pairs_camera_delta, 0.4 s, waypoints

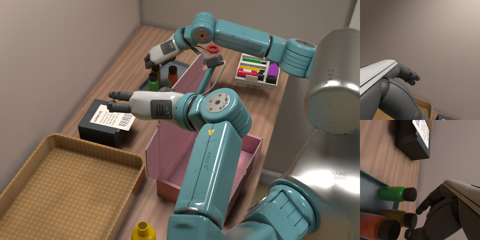R -75 -174 1426, -26 20 94, -91 29 -31, 20, tips 15 22 125, 15 70 126, 7 43 74. L -73 -48 897, -23 -19 95, 97 -11 22, 96, tips 15 12 123, 21 -106 124, 4 -106 125. Base. Camera 960, 1 -72 -69

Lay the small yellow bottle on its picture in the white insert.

R: position x=-1 y=+7 z=+8 rotation rx=+0.2 ry=-0.4 rz=-0.2 grip=-20 thumb thumb_x=+0 thumb_y=+8 thumb_z=+0 index index_x=+0 index_y=-10 index_z=+0 middle middle_x=+0 middle_y=+0 middle_z=-1 | L: position x=+0 y=+0 z=+0 rotation rx=+0.0 ry=+0.0 rz=+0.1 | base forward=+0 left=+0 turn_left=+0.0
